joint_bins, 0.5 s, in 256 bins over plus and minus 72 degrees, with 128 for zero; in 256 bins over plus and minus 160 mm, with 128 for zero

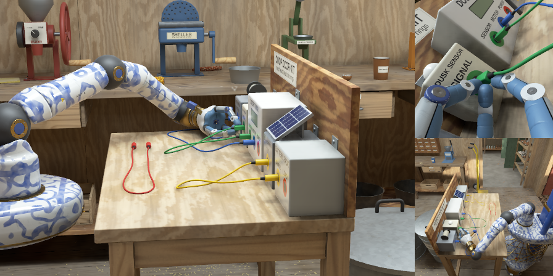R joints -40 68 -1 58 -83 96 -62, 658 175 45, 52 -86 -3, -13 -4 -99, 8, tips 0 -11 146, 18 9 149, 5 -1 138. Torso joints 406. Base. Camera 303 -1696 474, 14 96 -23, 99 -15 -1

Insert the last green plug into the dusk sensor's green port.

128 126 128 130 128 128 128 0 128 131 126 125 127 125 131 127 125 128 128 128 128
